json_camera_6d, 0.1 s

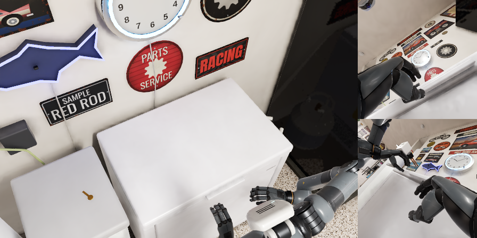R 366 389 1629, -80 29 52, -59 -54 -60, 46, tips 16 15 124, 26 78 124, 6 78 124, -15 78 121. L 171 392 1484, -39 -67 63, 5 67 74, 31, tips 16 -22 123, 25 -69 124, 6 -69 124, -15 -70 121. Camera 1599, 0 -61 -80
{"right": {"position": [0.366, 0.389, 1.629], "rotation": [-0.101, 0.789, -0.606, -0.586, -0.539, -0.605], "gripper": 0.046, "thumb": [0.016, 0.015, 0.124], "index": [0.026, 0.078, 0.124], "middle": [0.006, 0.078, 0.124], "ring": [-0.015, 0.078, 0.121]}, "left": {"position": [0.171, 0.392, 1.484], "rotation": [0.921, -0.318, 0.225, 0.050, 0.669, 0.742], "gripper": 0.031, "thumb": [0.016, -0.022, 0.123], "index": [0.025, -0.069, 0.124], "middle": [0.006, -0.069, 0.124], "ring": [-0.015, -0.070, 0.121]}}

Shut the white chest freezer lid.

{"right": {"position": [0.365, 0.389, 1.629], "rotation": [-0.101, 0.789, -0.606, -0.586, -0.540, -0.604], "gripper": 0.047, "thumb": [0.016, 0.015, 0.124], "index": [0.026, 0.077, 0.124], "middle": [0.006, 0.078, 0.124], "ring": [-0.015, 0.078, 0.121]}, "left": {"position": [0.169, 0.417, 1.461], "rotation": [0.921, -0.318, 0.224, 0.050, 0.667, 0.744], "gripper": 0.040, "thumb": [0.016, -0.015, 0.123], "index": [0.026, -0.075, 0.124], "middle": [0.006, -0.075, 0.124], "ring": [-0.015, -0.076, 0.121]}}
